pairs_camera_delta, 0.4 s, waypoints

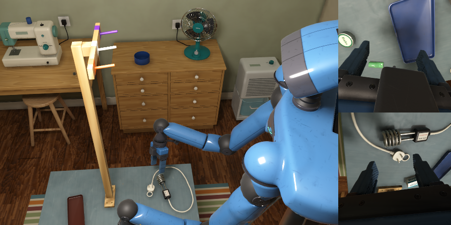R -57 267 1598, -9 91 40, 53 39 -75, 68. L -152 515 1313, -1 73 69, 42 -62 66, 94. Base. Camera 1402, 0 -73 -68

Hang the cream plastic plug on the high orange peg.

R: position x=-11 y=+7 z=+4 rotation rx=-8.8 ry=+32.8 rz=+12.8 grip=-8 | L: position x=+0 y=+0 z=+1 rotation rx=+0.0 ry=+0.0 rz=-0.1 | base forward=+0 left=+1 turn_left=+0.0
